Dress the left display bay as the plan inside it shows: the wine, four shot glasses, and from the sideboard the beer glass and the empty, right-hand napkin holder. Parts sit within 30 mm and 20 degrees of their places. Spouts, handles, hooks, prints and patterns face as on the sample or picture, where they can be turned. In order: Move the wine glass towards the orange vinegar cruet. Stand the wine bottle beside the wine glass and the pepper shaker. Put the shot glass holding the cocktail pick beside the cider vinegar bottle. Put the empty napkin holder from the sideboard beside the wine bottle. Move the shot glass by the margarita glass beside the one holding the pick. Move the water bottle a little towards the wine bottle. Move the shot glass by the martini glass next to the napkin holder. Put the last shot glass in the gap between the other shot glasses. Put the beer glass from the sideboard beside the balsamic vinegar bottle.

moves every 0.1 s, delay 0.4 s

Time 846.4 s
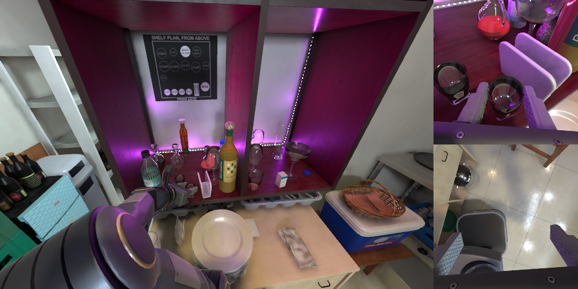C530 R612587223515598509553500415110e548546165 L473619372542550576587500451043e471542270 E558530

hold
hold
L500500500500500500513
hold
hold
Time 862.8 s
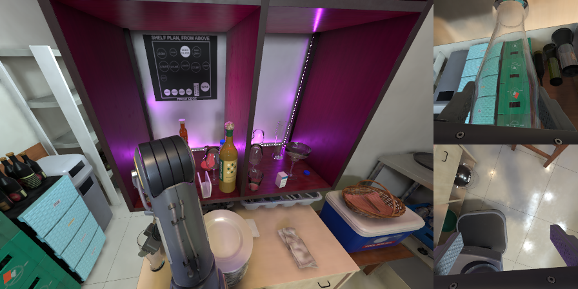C530 R612587222515598509553500415110e548546165 L429662339441580511481500402073e477541305 E558530

L508456500501503501500e507502443
L510450500501503500500e503506440
L512447501500504500500e499511445
L514446501500504500500
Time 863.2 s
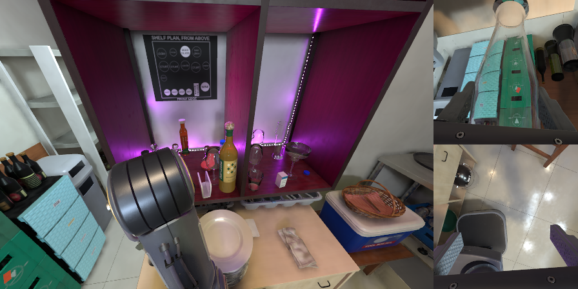C530 R612587222515598509553500415110e548546165 L431648339441579513479500402073e480539284 E558530

L515447502501504501500
L515445504501504501500
L515445506500505501500
L516446508500505500500
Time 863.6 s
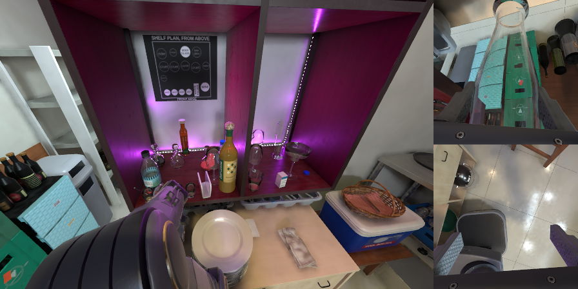C530 R612587223515598509553500415110e548546165 L437624339442580516473500404073e479543260 E558530

L516446510501505501500e498502497
L516448513501506501500e499498504
L517449517501506501500
L517451523500507501500
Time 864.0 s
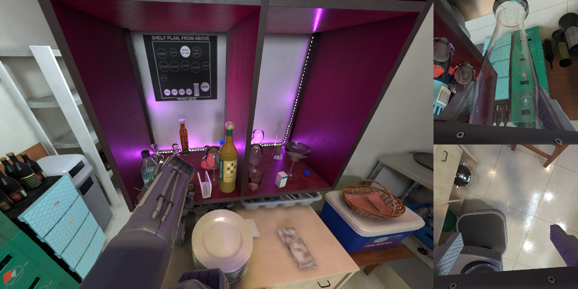C530 R612587223515598509553500415110e548546165 L443604340443580519467500405073e477547252 E558530

L516456529500508501500
L515461538501508500500
L513468544501508500500
L510476549501509501500
